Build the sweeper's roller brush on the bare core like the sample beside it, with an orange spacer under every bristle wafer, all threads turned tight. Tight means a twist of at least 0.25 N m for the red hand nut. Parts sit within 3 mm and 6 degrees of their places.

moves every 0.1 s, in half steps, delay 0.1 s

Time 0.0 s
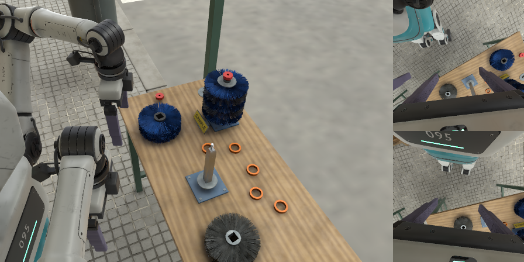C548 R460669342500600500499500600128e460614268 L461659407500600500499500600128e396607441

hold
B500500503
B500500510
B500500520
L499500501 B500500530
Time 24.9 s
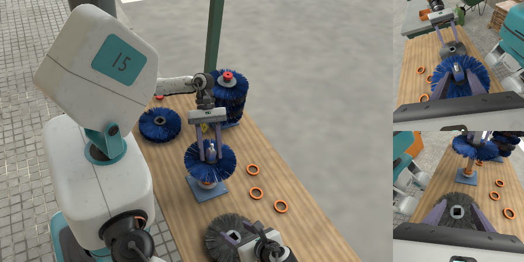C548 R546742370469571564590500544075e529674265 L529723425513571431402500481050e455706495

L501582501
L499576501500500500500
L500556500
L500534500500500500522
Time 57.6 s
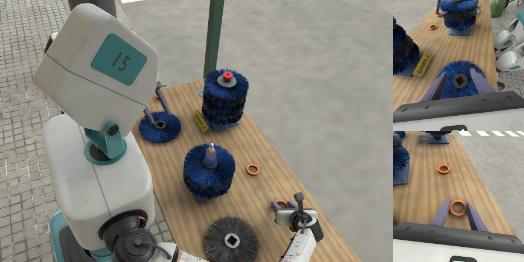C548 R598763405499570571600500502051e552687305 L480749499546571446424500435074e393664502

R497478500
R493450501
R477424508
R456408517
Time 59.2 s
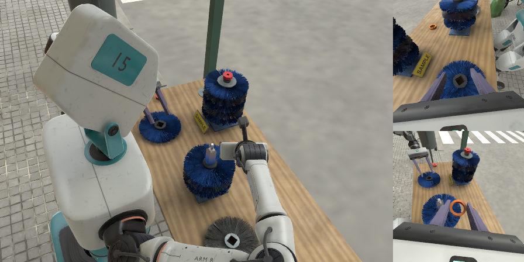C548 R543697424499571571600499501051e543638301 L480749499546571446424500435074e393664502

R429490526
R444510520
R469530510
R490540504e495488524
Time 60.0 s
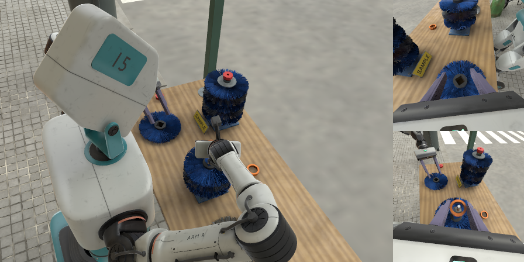C548 R528705429499570571600500502051e538625314 L480749499546571446424500435074e393664502

hold
hold
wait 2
R504498502
hold
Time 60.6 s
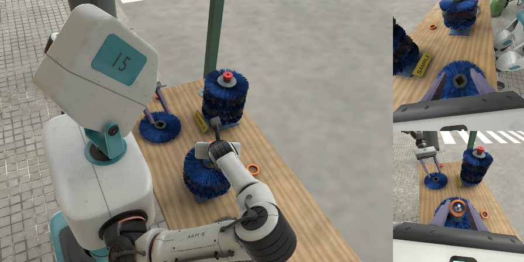C548 R528706429499570571600500502051e538625314 L480749499546571446424500435074e393664502

hold
hold
R500512500
R500522500e508510509
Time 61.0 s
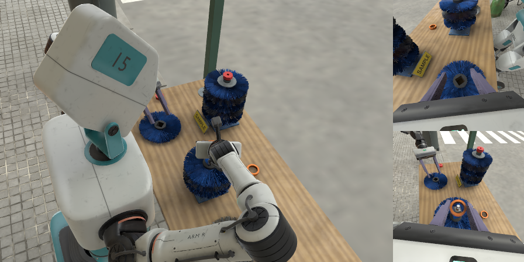C548 R529706429499570571600500502051e539626314 L480749499546571446424500435074e393664502

R497530500e518522508
R499538499e518526510
R500556500e525536515
R500570500
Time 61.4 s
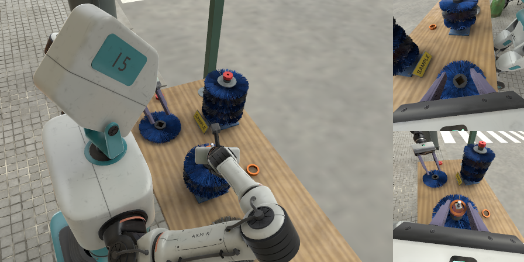C548 R528714429499570571600500502051e541629316 L480749499546571446424500435074e393664502

R500560500
R501542499500500500521
R500520500
hold
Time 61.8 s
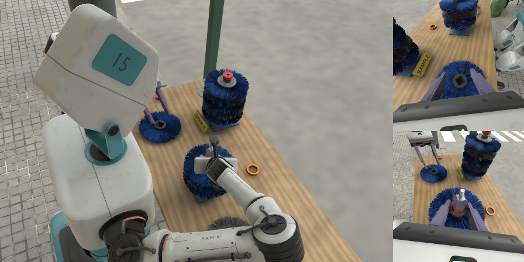C548 R528725429499570571600500502051e548641318 L480749499546571446424500435074e393664502

hold
hold
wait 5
R499502499
hold
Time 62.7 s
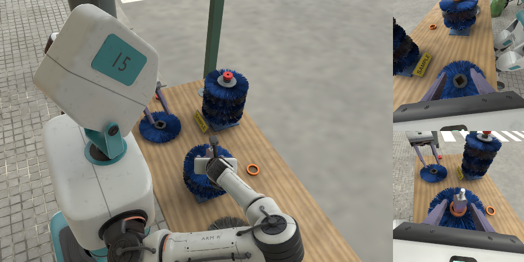C548 R528725429499571571600500502072e549642318 L480749499546571446424500435074e393664502

hold
hold
R499488482500500500503
R501474460499498499500
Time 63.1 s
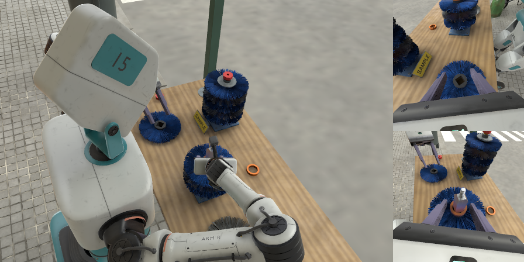C548 R528725429499571571600500502072e549642318 L480749499546571446424500435074e393664502

R506470434499494499500e469462430
R512474417500490500500e470490396
R518490414501486501500e481542381
R521508417499482501500e489588381
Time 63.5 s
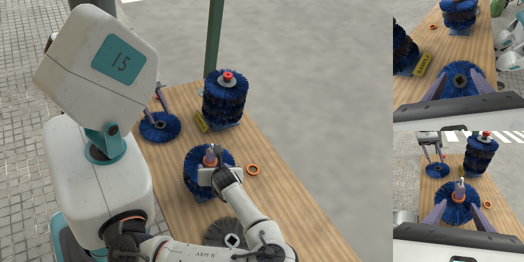C548 R530719413495570571600499507075e544638302 L480749499546571446424500435074e393664502

R522522416499480501500e482614388
R531538407500478500500e465608396
R540552399499474499500
R541562401499472499500
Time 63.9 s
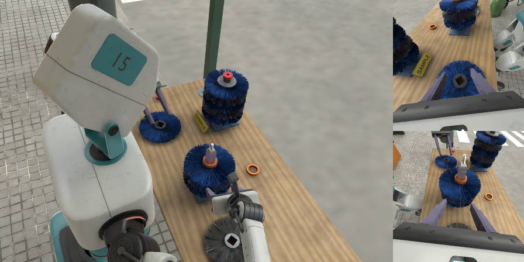C548 R536726393484571569597500522075e538659277 L480749499546571446424500435074e393664502

R538568406500474500500
R535574417500476500500
R530574433499480499500
R518562458499488499500
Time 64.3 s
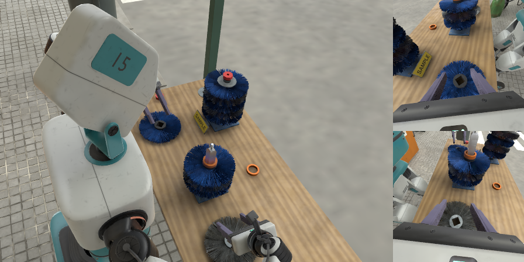C548 R544741374471570565592500540075e531670266 L480749499546571446424500435074e393664502

R508544479499494499500
R504522493
hold
hold
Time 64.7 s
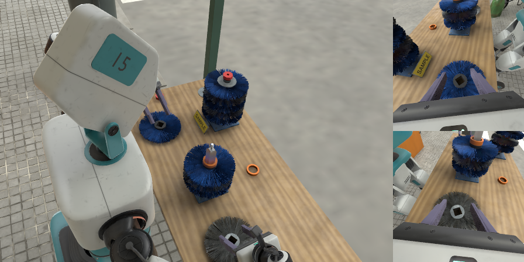C548 R546749370469570564590500544075e531673267 L480749499546571446424500435074e393664502

R499500501
R499506501
R500524500500494500500
R500540500500492500500e522504520
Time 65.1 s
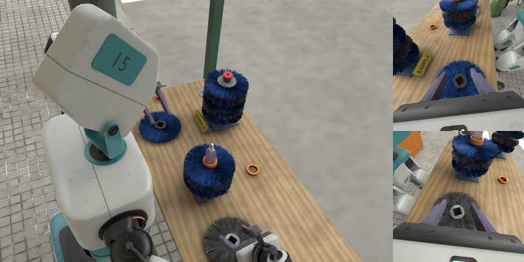C548 R546750370469571563590500544075e531673267 L480749499546571446424500435074e393664502

R500544500500494500500e519504520
R501536499499496499500
R500520497
R500506500
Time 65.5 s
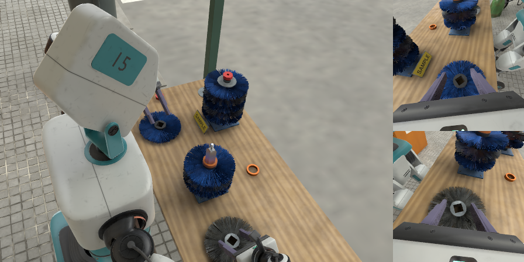C548 R546758370466571562587500549075e535674271 L480749499546571446424500435074e393664502

hold
R500500500500500500460
R500500500500500500460
R500500500500500500460
hold
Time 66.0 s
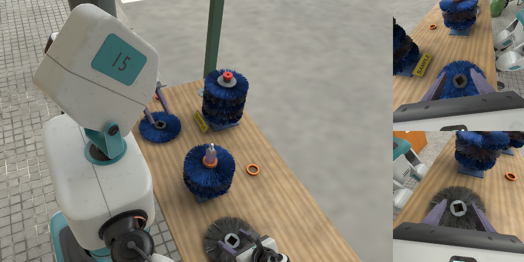C548 R546759370466571562587500548066e536674271 L480749499546571446424500435074e393664502

R500500500500500500460
R500500500500500500490
R500500500500500500490
R500500500500500500490
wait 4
R500480500
R500454500
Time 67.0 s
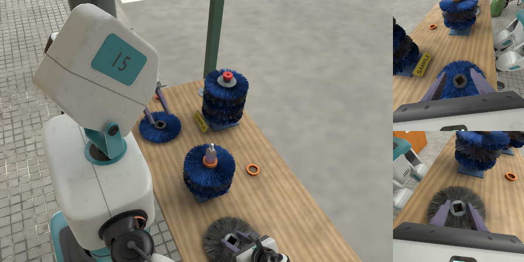C548 R546758370466571561587500548051e536674271 L480749499546571446424500435074e393664502

R500424508500504500500
R495402515501506501500
R494388520500510500500
R492386524500512500500
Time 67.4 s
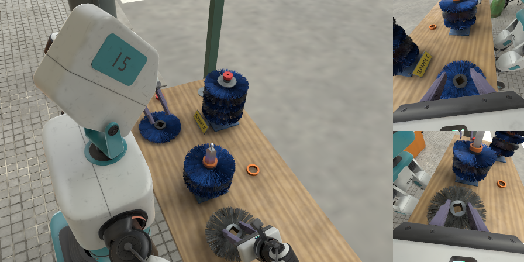C548 R546740372468571563589500545051e532671267 L480749499546571446424500435074e393664502

R492386529501512501500e489474491
R491386531501514501500e493472496
R489386535501514501500e500470503
R488390542501516501500e507466510
